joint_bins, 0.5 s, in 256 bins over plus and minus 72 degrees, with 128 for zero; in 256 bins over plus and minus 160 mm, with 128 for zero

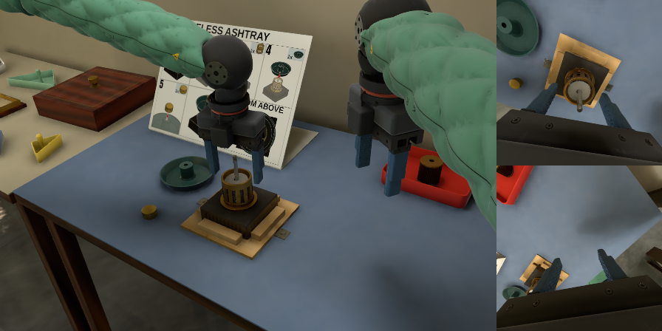R joints 132 54 -120 101 -67 90 -106, 751 -359 197, 0 0 -100, -54 -84 0, 68. L joints 126 13 -119 97 -56 70 81, 731 -98 112, 0 0 -100, 23 -97 0, 79. Torso joints 447. Base. Camera 240 -564 570, 62 55 -55, 63 -78 -7

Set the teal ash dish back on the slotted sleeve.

128 128 128 128 128 128 128 157 133 135 130 126 132 137 121 117 128 128 128 128
